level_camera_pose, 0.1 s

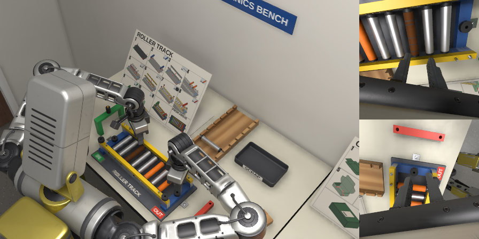R 5 1063 653, 0 100 0, -38 0 -93, 27. L -151 1097 875, 0 100 0, -42 0 91, 32. Base. Camera 1208, 0 75 66, 100 0 0
R501766413500600500462500407027 L462774469500600500458500591032 B500500500

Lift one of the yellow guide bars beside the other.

R502764412500600500427500431027 L468775466500600500501500600032
